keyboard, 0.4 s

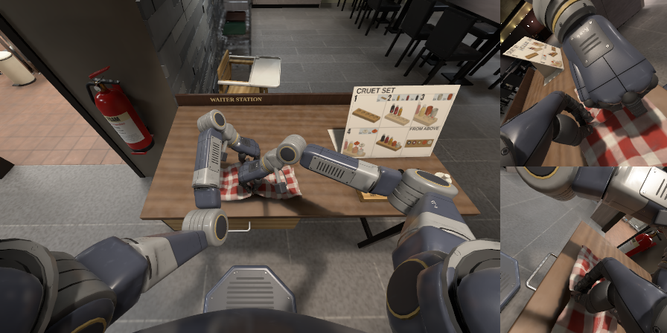R -2 577 312, 0 100 0, -100 0 6, 0, tips 15 34 125, 25 47 125, 7 49 126, -10 43 55, -22 42 51. L -3 578 419, 0 100 0, -100 0 -7, 0, tips 18 -37 125, 28 -50 125, 7 -52 125, -10 -43 56, -22 -42 51. Base. Head 0 54. Camera 1452, 0 81 58, 100 0 0

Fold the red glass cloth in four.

R> d1 r20 s1 L> r20 index 0 1 -1
